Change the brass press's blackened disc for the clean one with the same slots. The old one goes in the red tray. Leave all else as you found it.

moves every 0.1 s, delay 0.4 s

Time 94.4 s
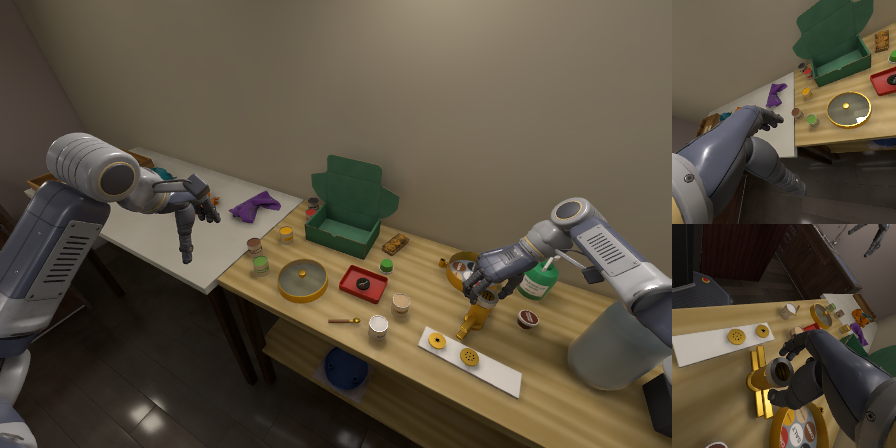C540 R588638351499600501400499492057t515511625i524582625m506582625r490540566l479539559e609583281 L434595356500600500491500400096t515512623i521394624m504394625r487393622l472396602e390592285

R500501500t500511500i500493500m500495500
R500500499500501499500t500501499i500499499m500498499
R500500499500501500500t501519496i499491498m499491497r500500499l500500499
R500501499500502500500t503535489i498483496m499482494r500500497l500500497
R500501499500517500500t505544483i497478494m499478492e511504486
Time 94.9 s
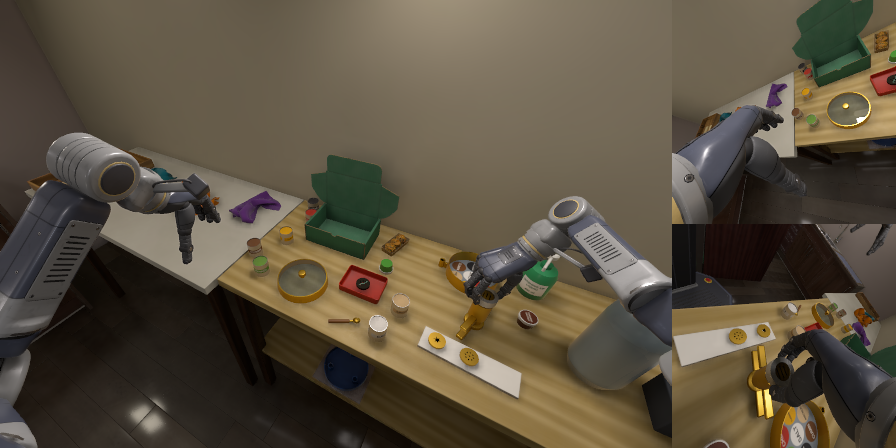C540 R588638351501600500400501492042t515517625i524574626m507575626r490540566l479539559e608582282 L434595356500600500491500400096t515512623i521394624m504394625r487393622l472396602e390592285

R500502499500538500500r500500497l501500497
R501503498500550500500t505544483i497477494m500477492r500500497l501501498e526513453
R501504498500553501500l501501498
R500504498500550501500t505543483r500500497l500500498e517502460
R500504499500544501500t505540484i498479494m500479492l500500498e513493471
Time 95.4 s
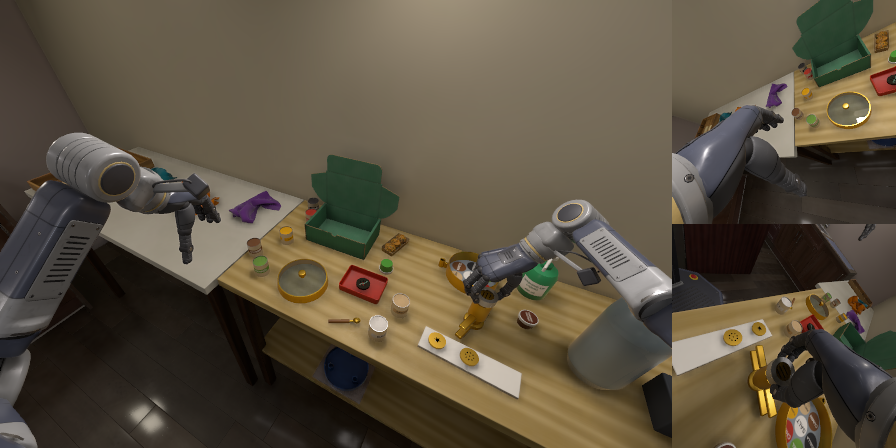C540 R588639351501600499402501520039t515520624i524573625m505574625r490540563l479539556e613584274 L434595356500600500491500400096t515512623i521394624m504394625r487393622l472396602e390592285

R500504499500541500500t506535488i498482495m500481493r500500497l500500498e509493480
R500504498500539500500t506532490i498484496m499483494l500501498e505494489
R499504498500537500500t506530491i497485497m499484495r499501498
R499504498499536500500l500501499
R499504498499537501500r499501499
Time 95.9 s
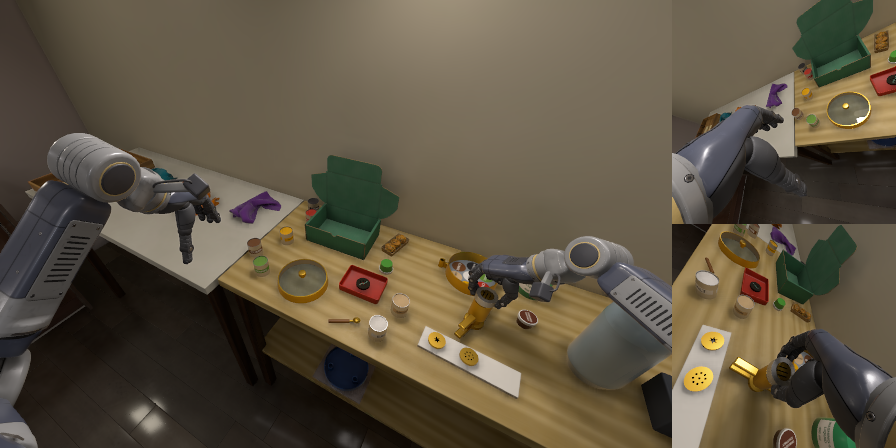C540 R588639352500600499447501585038t513520624i525573625m507574625r491540559l479540553e621585257 L434595356500600500491500400096t515512623i521394624m504394625r487393622l472396602e390592285

R499504498499540500500t505531491i498484496r500502499l500501499
R499504499499544500500t504532490i498483496m500483495e489511524
R500505499499549500500e483511534
R500505499499554500500t504534490e477511542
R500505499499556500500e470512546
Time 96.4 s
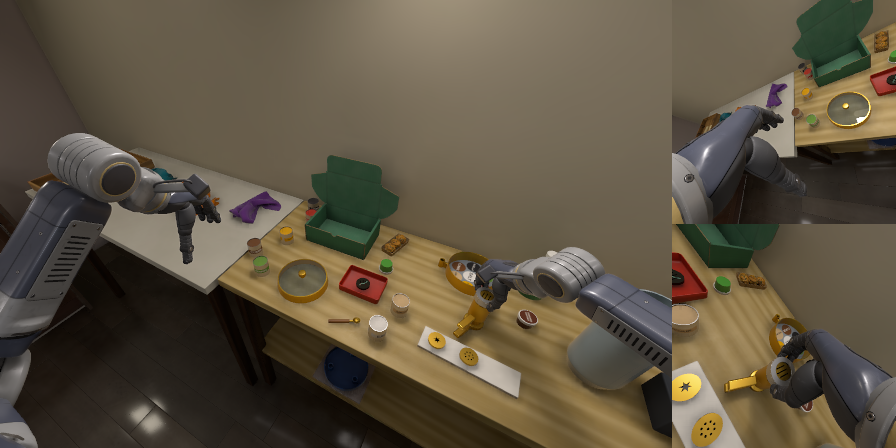C540 R588639352499600499515501599039t515520624i524573625m506574625r490541557l478541551e622583256 L434595356500600500491500400096t515512623i521394624m504394625r487393622l472396602e390592285

R501505499499556500500e466511545
R501505499499556500500e463509542
R500505499498557500500t505533490e460508539
R500506498498556501500e462501535
R499507497498556501500e469480533
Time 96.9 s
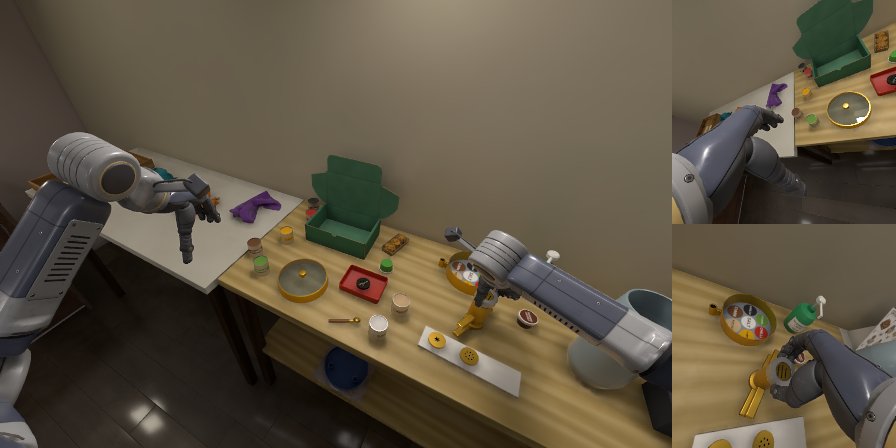C540 R588639352499600501590501544039t514519624i524572625m506573625r490542556l478542551e613588273 L434595356500600500491500400096t515512623i521394624m504394625r487393622l472396602e390592285

R500507497498556500500e471467532
R500505498499551500500t505535489e473471525
R501505499500531501500e483486513
R501505499500511501500
hold
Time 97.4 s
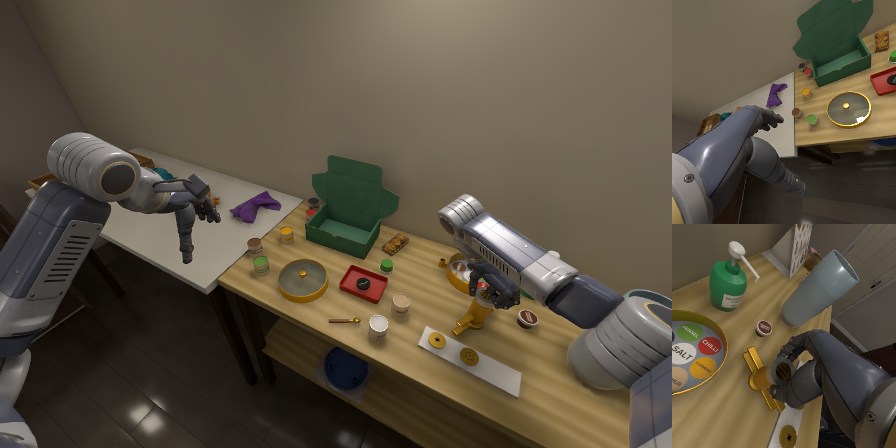C540 R588639352500600501583501444039t515519624i525572625m506573625r490542556l478542551e595586293 L434595356500600500491500400096t515512623i521394624m504394625r487393622l472396602e390592285

hold
hold
hold
hold
R501504498t502531491i497485496m500486496
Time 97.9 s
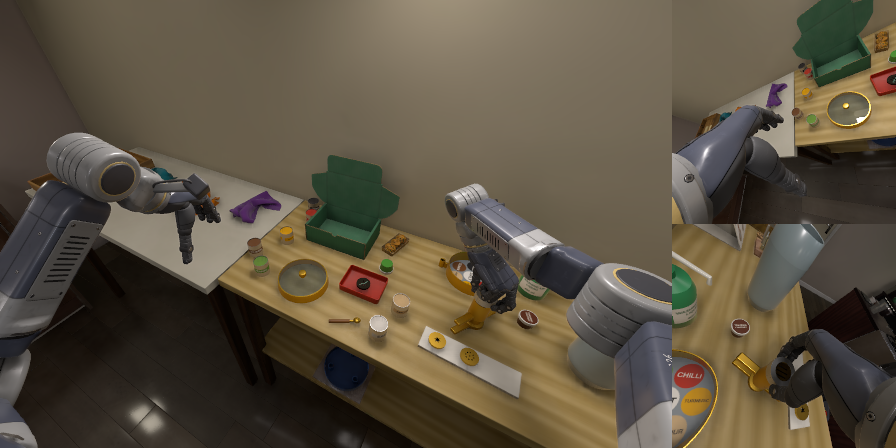C540 R588639352501600501556500417039t516519624i524572625m506572625r490542556l478542551e588578300 L434595356500600500491500400096t515512623i521394624m504394625r487393622l472396602e390592285

R501503498t501515498i499493499m500494499
R500502498t500499500i501500500m500501500
R500501498500499501500t500499500i500502500m500502500
R500501499t500498500i500503500m500503500e499497501
R500499499500496500500t500497500i500504500m500504500e500495501
R500498499500477500500t500492499i500508500m500508500r500498502l500499501e511494494
